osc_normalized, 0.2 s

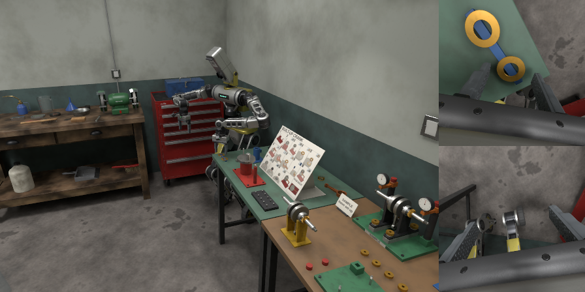R 362 -178 99, 0 0 -100, 0 -100 0, 110. L 341 222 34, 0 0 -100, 37 -93 0, 65. Base. Camera 1558 1619 850, -60 -70 -39, -75 66 -2

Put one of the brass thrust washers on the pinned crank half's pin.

[0.000, 0.000, 0.000, 0.000, 0.000, 0.000, -1.00, -0.005, 0.002, -0.072, 0.000, 0.000, 0.000, -0.19, 0.000, 0.000, 0.000]
